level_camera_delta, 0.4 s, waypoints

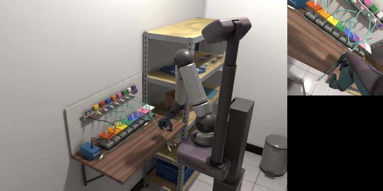R 146 917 1465, 9 99 -11, -78 14 61, 12, tips 17 26 106, 18 64 106, 7 43 73, -10 40 65, -21 39 58. Base. Camera 1854, 0 41 91, 100 0 0

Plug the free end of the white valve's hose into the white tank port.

R515521492497443497490t501506498i501497500m500500500r500500500l500500500 B500500500
